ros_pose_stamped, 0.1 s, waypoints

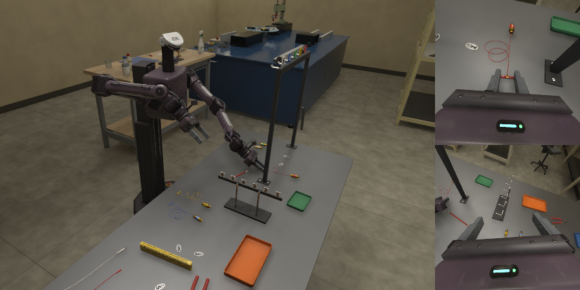R 425 -470 338, 77 -16 -61, 2 -96 28, 110. L 685 -127 15, 82 -5 -57, -5 -100 0, 29. Base. Camera 799 -1629 979, -22 85 -48, 96 27 3
right_pose: {position: {x: 0.4253, y: -0.4703, z: 0.3382}, orientation: {x: 0.896, y: 0.070, z: 0.421, w: 0.124}}
right_gripper: {position: 0.1100}
left_pose: {position: {x: 0.6845, y: -0.1266, z: 0.0150}, orientation: {x: 0.885, y: -0.024, z: 0.465, w: 0.013}}
left_gripper: {position: 0.0287}
base: {forward: 0.0000, left: 0.0000, turn_left: 0.000}

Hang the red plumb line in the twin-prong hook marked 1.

right_pose: {position: {x: 0.4253, y: -0.4703, z: 0.3382}, orientation: {x: 0.895, y: 0.071, z: 0.422, w: 0.125}}
left_pose: {position: {x: 0.6820, y: -0.1252, z: 0.0190}, orientation: {x: 0.886, y: -0.024, z: 0.464, w: 0.015}}
left_gripper: {position: 0.0189}
base: {forward: 0.0000, left: 0.0001, turn_left: 0.000}
